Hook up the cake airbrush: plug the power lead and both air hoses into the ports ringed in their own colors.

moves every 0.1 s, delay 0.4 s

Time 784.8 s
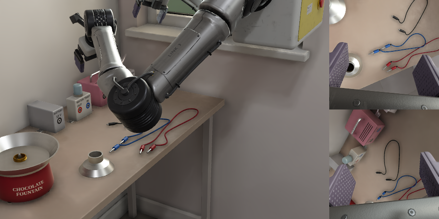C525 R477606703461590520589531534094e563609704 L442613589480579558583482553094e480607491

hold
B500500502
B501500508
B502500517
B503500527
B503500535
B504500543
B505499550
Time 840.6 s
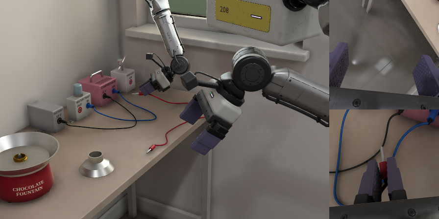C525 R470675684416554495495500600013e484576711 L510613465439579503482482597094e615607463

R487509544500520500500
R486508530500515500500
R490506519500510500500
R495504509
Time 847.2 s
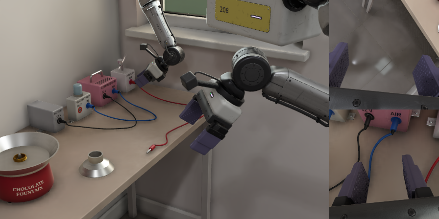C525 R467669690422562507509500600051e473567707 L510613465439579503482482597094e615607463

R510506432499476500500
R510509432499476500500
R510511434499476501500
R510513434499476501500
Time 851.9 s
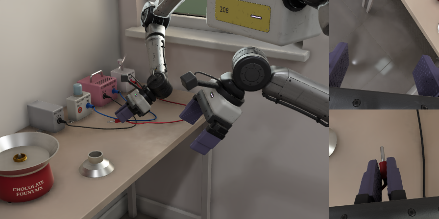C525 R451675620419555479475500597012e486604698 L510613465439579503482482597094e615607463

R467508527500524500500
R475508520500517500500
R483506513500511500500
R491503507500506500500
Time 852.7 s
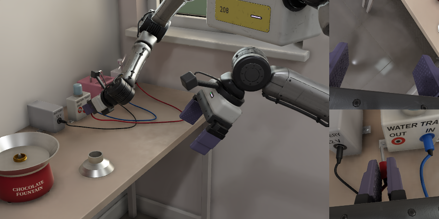C525 R421677645425553540547500588012e484612691 L510613465439579503482482597094e615607463

R504505509500501500500
R505506513
R504506512
R502504509
R500502505
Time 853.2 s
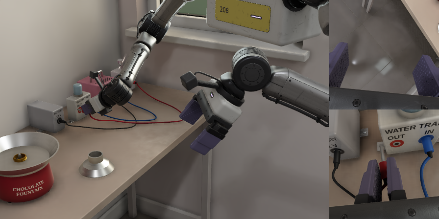C525 R420678646426553542549500587012e485612691 L510613465439579503482482597094e615607463

R498501503
R495501503
R492499505
R490498506
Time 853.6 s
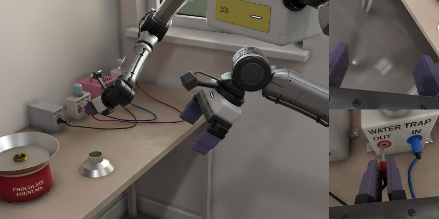C525 R422681651427553542550500587012e486611692 L510613465439579503482482597094e615607463

R488497507501500501500
R488498507501500502500
R484497509
R481495510502501503500
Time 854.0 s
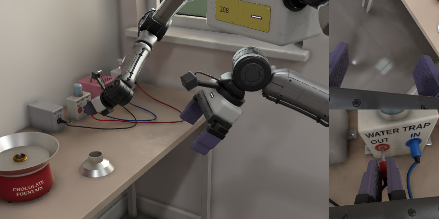C525 R420681652427554542550500587012e485610693 L510613465439579503482482597094e615607463

R480494511502501504500
R476492513503500505500
R472490516503500505500
R469488517504501506500
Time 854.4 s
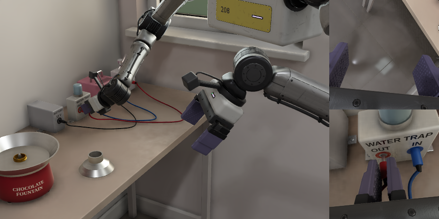C525 R418681654427553542550500587012e484609693 L511613465439579503482482597094e615607463

R470489516
R472490516503500506500
R474491515502500505500
R477492514
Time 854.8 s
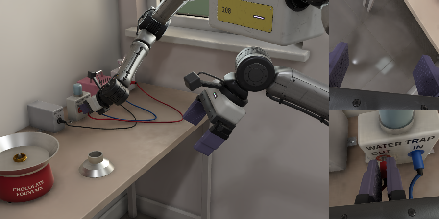C525 R416681654427553542550500587011e483608693 L512613464439579503482483597094e615607463

R483494510502501503500
R490496506501500502500
R497498502500500501500
R503500498500500500500
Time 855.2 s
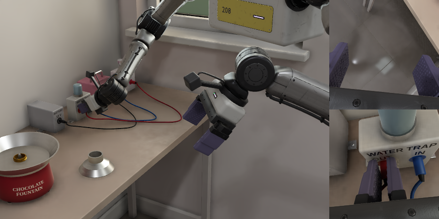C525 R415681655427553542550500587012e482608693 L512613464439579503482483597094e615607463

R504501498
hold
hold
hold
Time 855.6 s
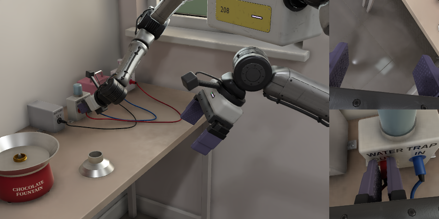C525 R415681655427554542550500587012e483609693 L511613465439579503482482597094e614607463

R501500500
hold
hold
hold
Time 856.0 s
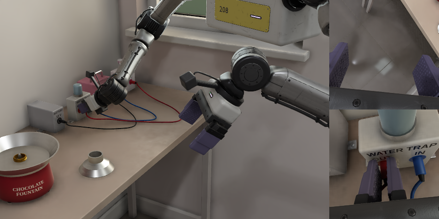C525 R415681655427553542550500587012e483609693 L510613465439579503482482597094e614607463

R500500500
hold
hold
hold
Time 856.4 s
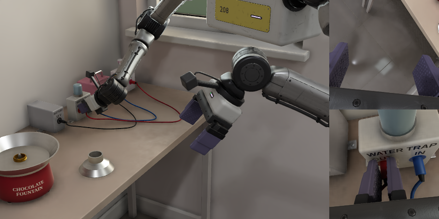C525 R415681655427553542550500587012e483609693 L510613465439579503482482597094e615607463

R500500500500500500512
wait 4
R502497499
R506493497
R509484494500500499500
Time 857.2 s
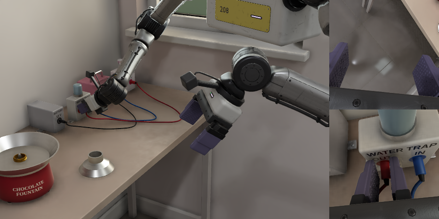C525 R415681655427553542550500587024e483609693 L510613465439579503482482597094e615607463

R511474492499500499540
R514467486498500497540
R518466479497500495540
R521470474497500494540
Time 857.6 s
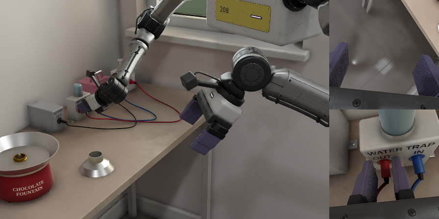C525 R416680654427553542550500587024e483608693 L510613465439579503482482597094e615607463

R520475474497501494540
R515482479497500495540
R510488486498500496540
R505494494499500498539
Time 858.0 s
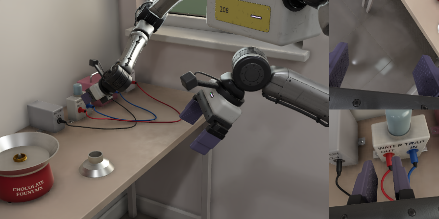C525 R422667649429558541550500587028e482602697 L510613465439579503482482597094e615607463

R502498497
hold
R500500500
hold
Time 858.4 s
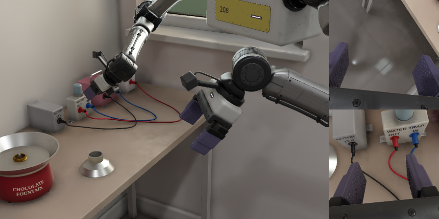C525 R429659640434564538550500587064e480602697 L510613465439579503482482597094e615607463

hold
hold
hold
hold
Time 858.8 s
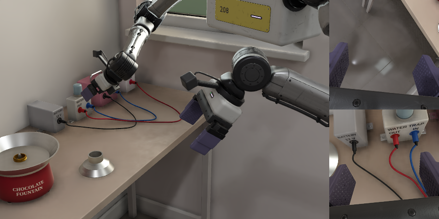C525 R430658639434565538550500587094e480602696 L510613465439579503482482597094e615607463

hold
hold
hold
hold
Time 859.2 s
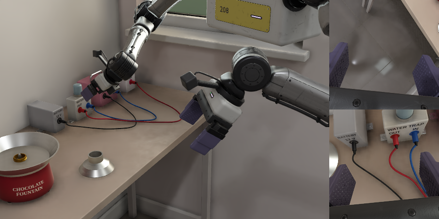C525 R430658639434565538550500587094e480602696 L510613465439579503482482597094e615607463

hold
hold
hold
hold
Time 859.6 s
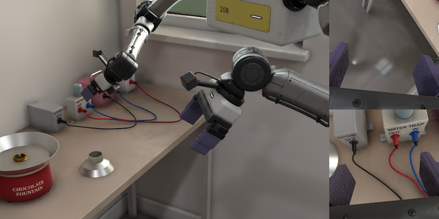C525 R430658639434565538550500587094e480602696 L510613465439579503482482597094e615607463

done
